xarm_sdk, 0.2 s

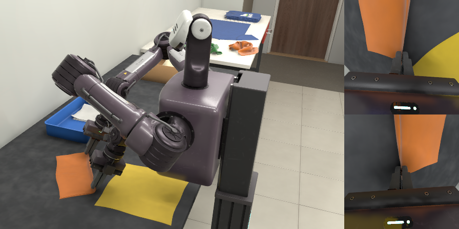R 483 -120 19, 37 26 -89, 73 51 45, 2. L 357 62 20, 38 26 -89, -73 -51 -46, 2. Base. Camera -170 1008 845, 24 -86 -45, -95 -30 6
right.set_servo_cartesian([483.1, -119.9, 18.7, 153.1, 0.1, 125.0])
right.set_gripper_position(19)
left.set_servo_cartesian([357.3, 62.1, 20.1, -152.8, -0.2, -54.9])
left.set_gripper_position(18)
base.move(0.0, 0.0, 0.0)

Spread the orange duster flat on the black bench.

right.set_servo_cartesian([484.0, -120.6, 18.9, 153.1, 0.0, 125.0])
right.set_gripper_position(127)
left.set_servo_cartesian([357.2, 62.2, 20.5, -152.8, -0.2, -54.9])
left.set_gripper_position(126)
base.move(0.0, -0.1, 0.0)
